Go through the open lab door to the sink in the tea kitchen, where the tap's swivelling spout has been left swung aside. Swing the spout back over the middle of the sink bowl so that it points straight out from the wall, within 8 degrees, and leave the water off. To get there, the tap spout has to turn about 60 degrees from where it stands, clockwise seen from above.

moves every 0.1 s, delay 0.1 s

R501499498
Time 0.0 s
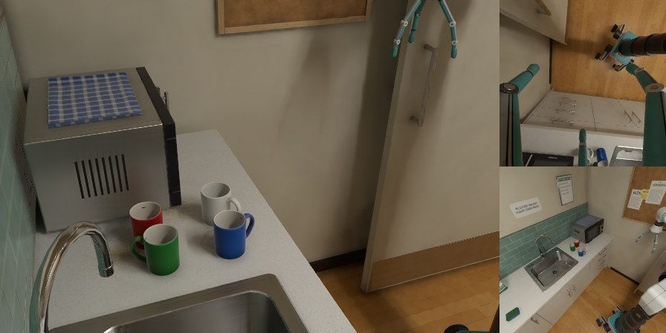C531 R621602593500600500496500400175t500404700i583548700m417548700e692556643

B504502505
B513506517
R499499498 B525511533
B536517547
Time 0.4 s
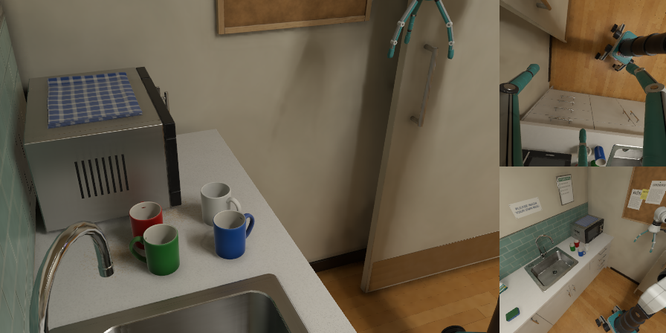C531 R618602591500600500498500400175t500404700i583548700m417548700e686556642

B545522559
B550525566
B552526568
B550524565
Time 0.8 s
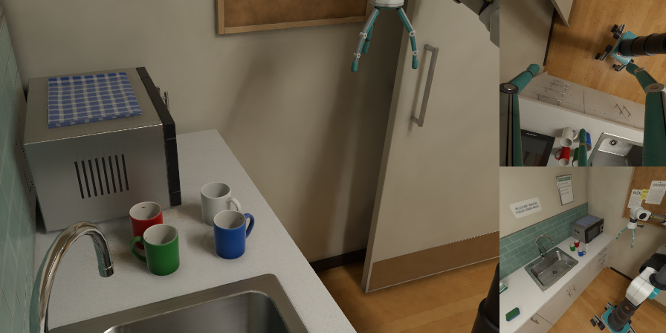C531 R580603561500600501518500402175t500404700i583548700m417548700e645555628

B544521558
B535516547
B524511532
B511504515
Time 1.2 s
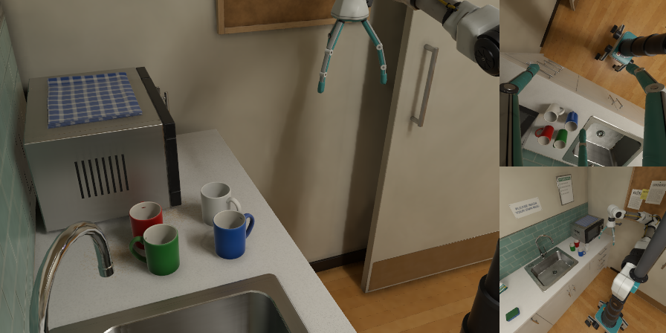C531 R555602530500600501533501406175t500404700i583548700m417548700e605556606

hold
hold
hold
hold
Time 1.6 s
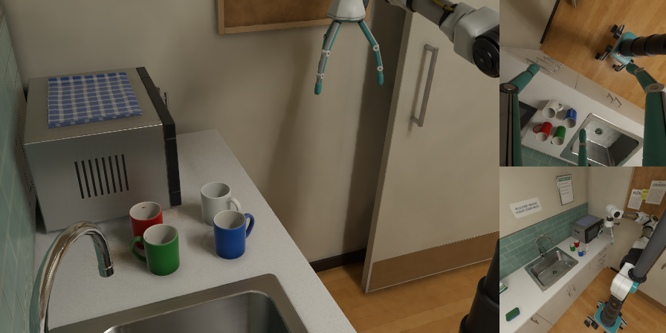C531 R553602530500600500535500406175t500404700i583548700m417548700e600558603

hold
hold
hold
hold
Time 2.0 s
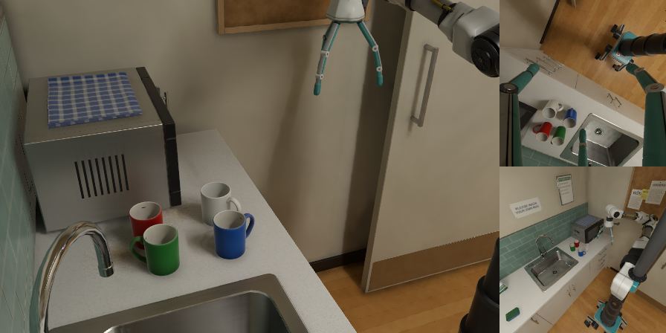C531 R553602529500600500535500406175t500404700i583548700m417548700e599557603

hold
hold
R497500494500500501500t500502500i499499500m501499500
R492501488499499502500t500507500i494497500m506497500e493503497
R484502479498499503500t500512500i490494500m510494500e487502493
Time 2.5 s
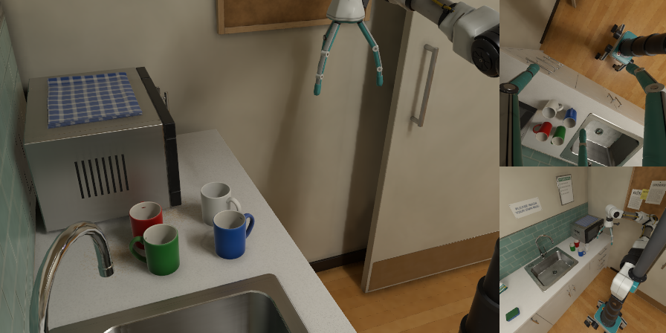C531 R553602529500600500535500406175t500404700i583548700m417548700e599556602

R478504473497499504500t500512500i490495500m510495500
R471506465496499506500t500511500i491495500m509495500
R466507459496498508500t500511500i490495500m510495500
R463508455495497509500t500511500i491494500m509494500
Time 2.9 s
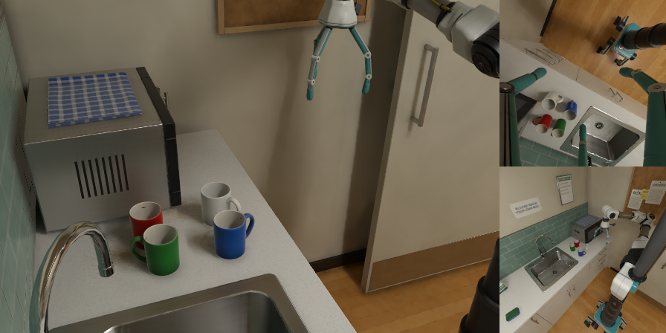C531 R546604522497600498536500407153t500417700i572542700m428542700e593553598

R461508454495497509500t500511500i491494500m509494500
R461508455495497509500t500511500i491494500m509494500e480487478
R461508455494498509500t500511500i490495500m510495500
R462508455494498510500t500511500i490495500m510495500
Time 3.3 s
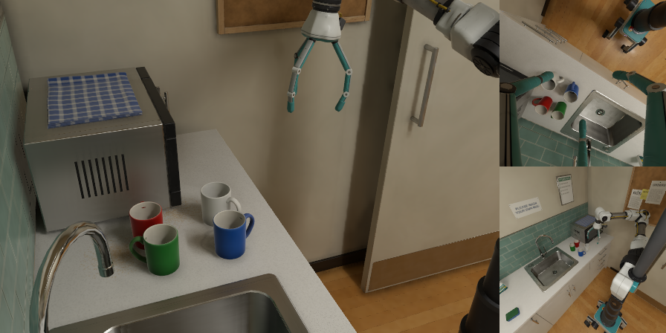C531 R532607506487599493539498408126t500432700i561535700m439535700e585547588

R462509455494497510500t500511500i490495500m510495500
R461509455494497510500t500511500i490494500m510494500e480498477
R461509455493497510500t500512500i490494500m510494500e480500476
R461509455493497511500t500511500i490494500m510494500e481501476
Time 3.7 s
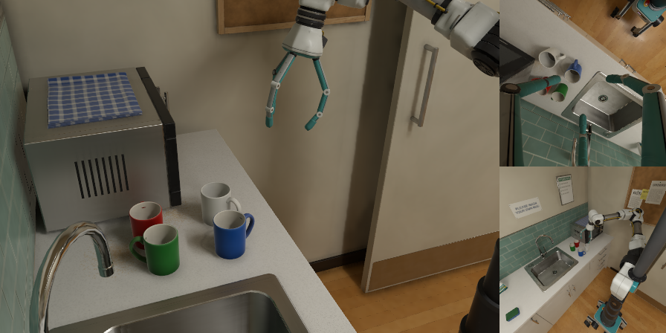C531 R515611487476596485543496410094t500448700i547527700m453527700e576544578

R461509456493497511500t500505500i496497500m504497500e481504476
R461509456493497512500t500503500i496497500m504497500
R461510456493497512500t500504499i495497499m505497499
R461510456493496513500t500509498i489494498m511494498
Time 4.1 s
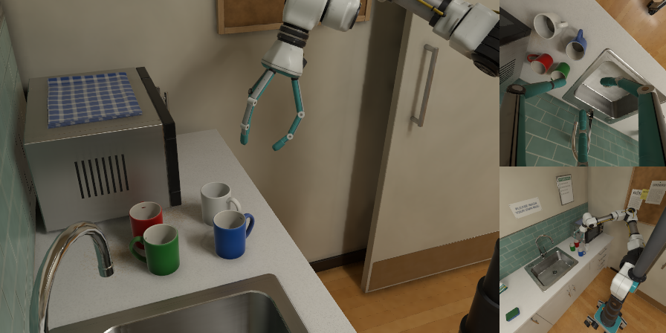C531 R500615470466591477547495412075t500457700i539522700m461522700e569544568

R461511456492496513500t500502500i498499500m502499500e482513476
R461511457492496514500t500497501i502501501m498501501
R461511457491496514500i505503501m495503501
R460512457491496515500
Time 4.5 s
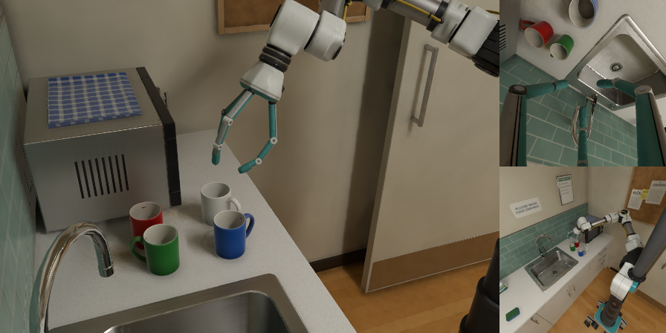C531 R485618454455583467552495415064t500461699i533519699m467519699e562547558

R460513458490495516500
R460514459490495517500
R461514460489495518500
R464514463489494519500
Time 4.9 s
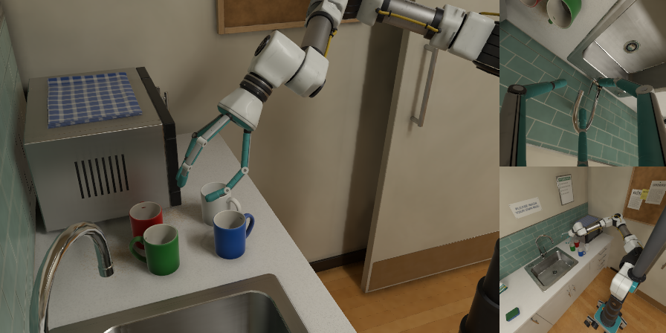C531 R470623437443570456558495418070t500459700i536521700m464521700e556557549

R468514467489494519500
R475513475489495518500
R481511482490496515500
R487508488492497512500
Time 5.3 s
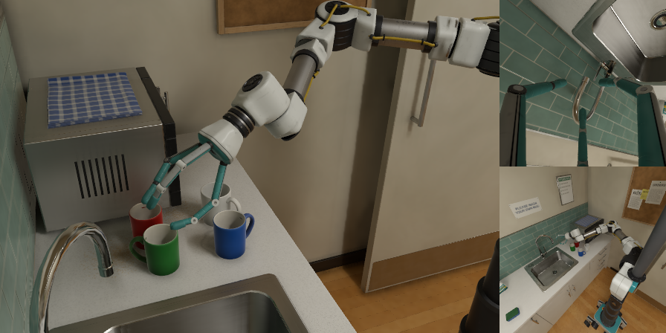C531 R457627424434550444564498423070t500459700i536521700m464521699e551576543

R491504493495497509500
R496502496497498506500
hold
hold
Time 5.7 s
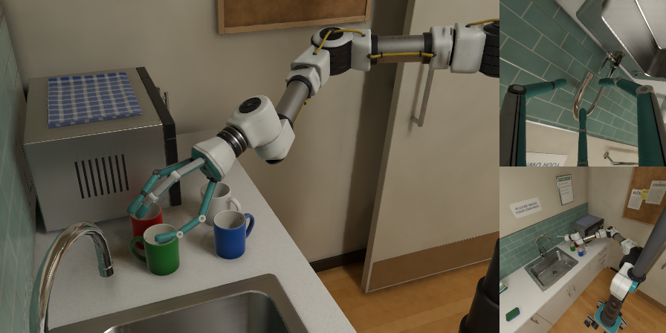C531 R453629420431539438567500426070t500459700i536521700m464521699e551589542

hold
hold
hold
hold
